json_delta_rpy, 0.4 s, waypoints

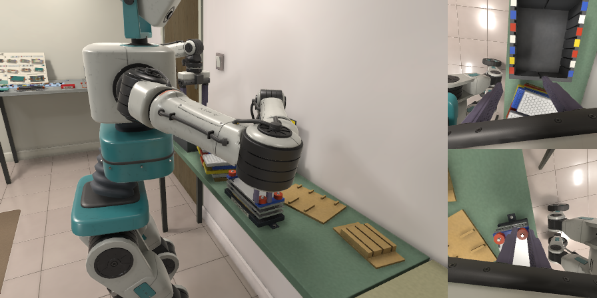R 341 -246 84, 0 0 -100, -97 23 0, 23. L 301 335 177, 0 0 -100, 94 35 0, 91. Base. Camera 1 -863 500, 32 87 -37, 94 -33 2

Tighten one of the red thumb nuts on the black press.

{"right": {"position": {"x": 0.7, "y": 0.8, "z": 2.0}, "rotation": {"roll": 0.0, "pitch": 0.0, "yaw": 0.5}, "grip": 0.30}, "left": {"position": {"x": -0.1, "y": 0.2, "z": -0.1}, "rotation": {"roll": -0.1, "pitch": 0.0, "yaw": 0.0}}}
